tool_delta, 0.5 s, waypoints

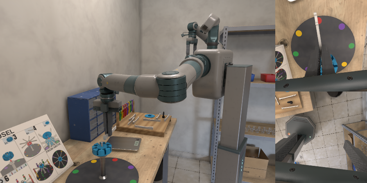R 467 23 1646, 0 100 0, 63 0 78, 128. L -143 376 851, 0 100 0, 96 0 -27, 5. Base. Camera 571, 0 19 98, 100 0 0

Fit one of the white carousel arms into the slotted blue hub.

R500500500 L494498511500499500495 B500500500
